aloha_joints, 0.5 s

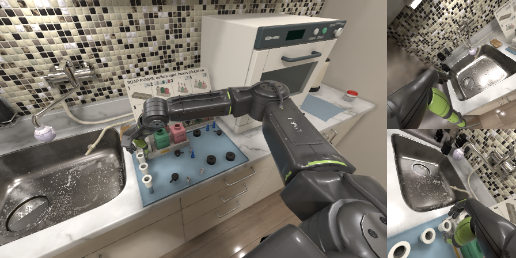R joints 92 33 -96 103 68 -55 41, 514 -35 966, -1 0 -100, 80 59 -1, 43, tips 14 18 125, 23 76 125, 7 76 126, -10 40 66, -21 39 60. L joints 10 108 32 101 106 -91 20, 363 423 1268, 0 0 -100, -100 0 0, 96, tips 15 12 123, 21 -106 124, 4 -106 125, -13 -107 122, -28 -104 102. Torso joints 421. Base. Head -28 41. Camera 96 -37 1399, 66 -36 -66, -47 -88 0
[0.180, 1.882, 0.555, 1.766, 1.856, -1.582, 0.350, 1.00, 0.015, 0.012, 0.123, 0.021, -0.106, 0.124, 0.004, -0.106, 0.125, -0.013, -0.107, 0.122, -0.028, -0.104, 0.102, 1.609, 0.580, -1.675, 1.789, 1.180, -0.960, 0.717, 0.45, 0.014, 0.018, 0.125, 0.023, 0.076, 0.125, 0.007, 0.076, 0.126, -0.010, 0.040, 0.066, -0.021, 0.039, 0.060, 0.421, 0.000, 0.000, 0.000, -0.489, 0.717]

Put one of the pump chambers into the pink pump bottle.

[0.189, 1.859, 0.547, 1.788, 1.839, -1.584, 0.358, 1.00, 0.015, 0.012, 0.123, 0.021, -0.106, 0.124, 0.004, -0.106, 0.125, -0.013, -0.107, 0.122, -0.028, -0.104, 0.102, 1.549, 0.581, -1.700, 1.785, 1.105, -0.919, 0.742, 0.03, 0.015, 0.033, 0.124, 0.024, 0.064, 0.125, 0.007, 0.063, 0.125, -0.010, 0.040, 0.065, -0.021, 0.039, 0.059, 0.428, 0.000, 0.000, 0.000, -0.489, 0.717]
